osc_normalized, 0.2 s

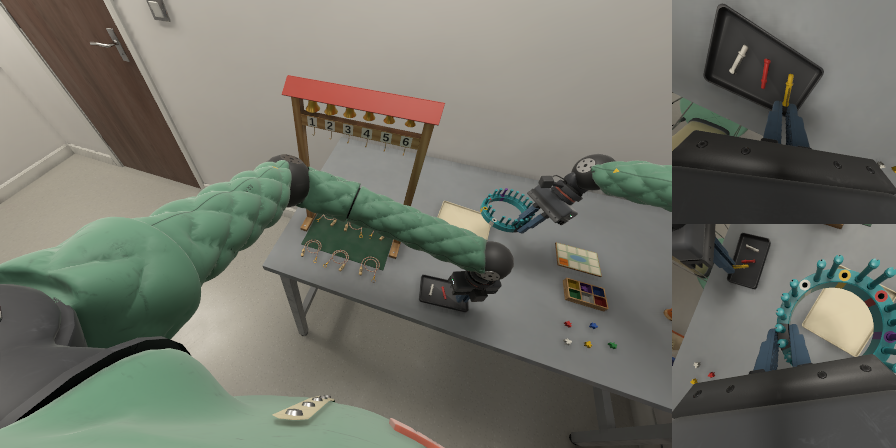R 783 -335 165, -28 45 -85, 85 53 -1, 17. L 575 -221 47, 3 -2 -100, 31 -95 3, 7. Head 17 51. Camera 139 15 826, 59 19 -78, 29 -96 -1

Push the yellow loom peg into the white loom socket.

[0.000, -0.001, 0.000, 0.000, 0.000, 0.000, 1.00, 0.086, -0.017, 0.149, -0.111, -0.138, 0.281, 1.00, 0.000, 0.000]
